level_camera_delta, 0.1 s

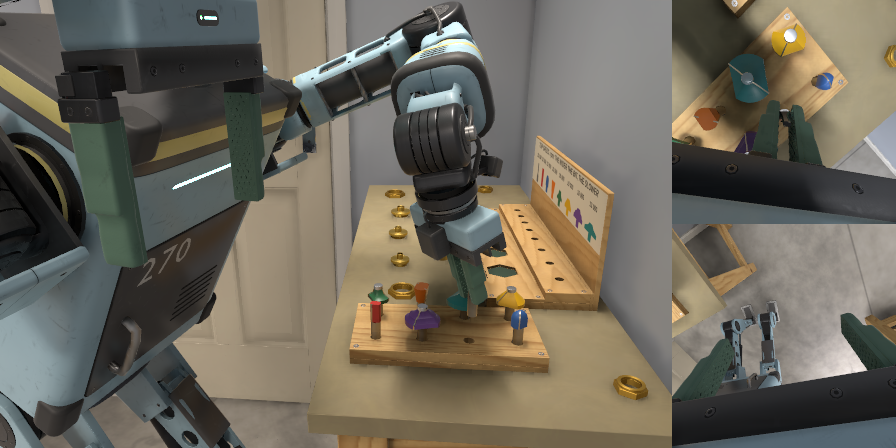R -89 94 304, 0 100 -1, -38 0 -92, 110. L 161 306 596, 29 95 14, 45 -1 -89, 11. Base. Camera 396, -1 33 94, 100 4 0

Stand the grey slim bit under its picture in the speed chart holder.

R500500500 L516468534500505501489 B500500500
